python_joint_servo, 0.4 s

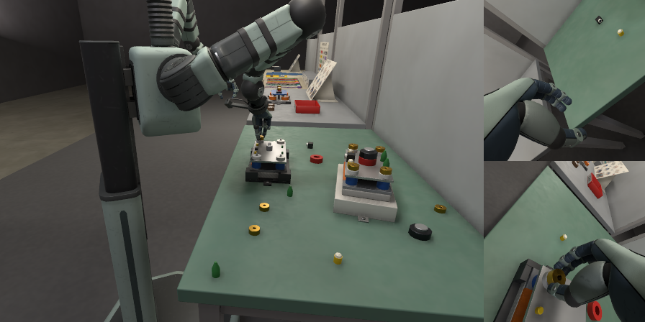R joints 122 17 64 137 46 26 -19, 359 8 940, 0 0 -100, 74 68 0, 18, tips 11 25 104, 20 54 105, 6 56 105, -9 37 47. L joints 163 16 -55 127 -43 -14 -59, 374 390 1015, 0 -1 -100, -94 34 -1, 37, tips 12 -15 105, 20 -64 105, 5 -64 105, -8 -34 55. Torso joints 723. Base. Camera -76 -910 1248, 35 86 -37, 93 -37 1
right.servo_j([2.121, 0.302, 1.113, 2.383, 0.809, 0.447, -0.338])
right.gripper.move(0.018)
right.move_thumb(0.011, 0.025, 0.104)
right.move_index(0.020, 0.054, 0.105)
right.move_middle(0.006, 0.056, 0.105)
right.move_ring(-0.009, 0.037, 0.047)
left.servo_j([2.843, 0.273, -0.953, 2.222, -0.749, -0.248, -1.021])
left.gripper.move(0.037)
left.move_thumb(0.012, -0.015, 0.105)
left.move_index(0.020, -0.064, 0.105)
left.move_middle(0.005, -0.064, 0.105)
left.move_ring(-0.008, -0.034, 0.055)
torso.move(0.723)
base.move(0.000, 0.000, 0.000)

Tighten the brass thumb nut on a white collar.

right.servo_j([2.108, 0.345, 1.108, 2.373, 0.759, 0.417, -0.468])
right.gripper.move(0.003)
right.move_thumb(0.020, 0.051, 0.092)
right.move_index(0.017, 0.040, 0.100)
right.move_middle(0.005, 0.041, 0.099)
left.servo_j([2.843, 0.274, -0.954, 2.222, -0.749, -0.248, -1.023])
left.move_thumb(0.012, -0.014, 0.105)
left.move_ring(-0.008, -0.034, 0.054)
